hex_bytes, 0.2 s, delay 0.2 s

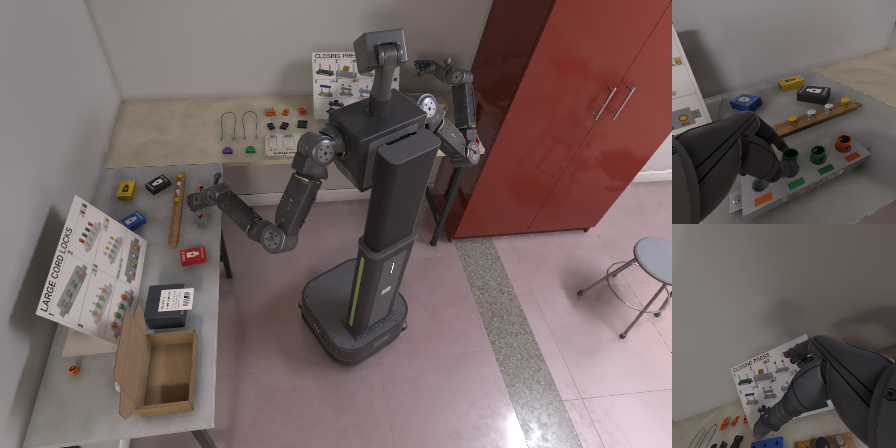R 387 943 1636, -93 32 16, 17 -1 99, 81, tips 13 -10 103, 18 89 104, 3 90 105, -11 90 102, -24 88 86. L -448 1259 1138, -7 86 51, 99 0 13, 2, tips 13 -29 105, 14 -50 105, 5 -37 56, -8 -35 49, -18 -34 45. Base. Camera 1309, 5 77 64, 100 -6 0

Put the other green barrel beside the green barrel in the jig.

8008008008008008000008008008008008008008008008008008008008008008007FB81982C7F982E777FF2800800800800800800800800800800800800800800800800800800
